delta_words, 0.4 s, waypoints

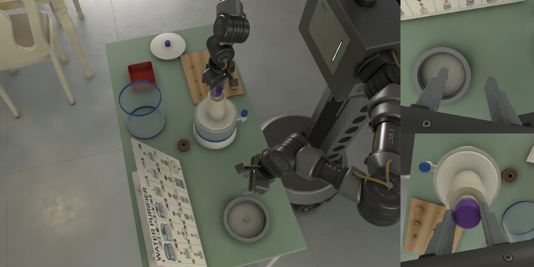R 61 1072 778, 0 100 0, -71 0 -71, 33. L 147 1136 451, -35 94 5, 14 0 99, 50. Camera 2077, 0 87 49, 100 0 0

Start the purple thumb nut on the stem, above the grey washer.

R down 2 cw 49 close 12 L left 1
